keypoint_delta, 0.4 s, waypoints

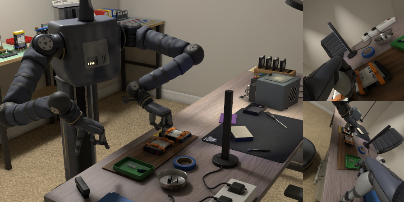R -209 684 1321, 0 100 0, 91 0 41, 67, tips 15 -10 124, 15 100 126, 6 44 74, -10 40 66, -22 39 59. L 43 743 1564, 22 94 -26, -79 33 52, 0, tips 21 -44 80, 17 -47 124, 6 -44 75, -10 -40 67, -22 -38 60. Base. Camera 798, 0 36 93, 100 1 0

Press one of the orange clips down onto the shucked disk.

R499499500497501497505501501i500504498m500500499r500500500l500500499 L501511499498502502498502502t500499501i500501500m500501500r500500501l500500500 B500500500
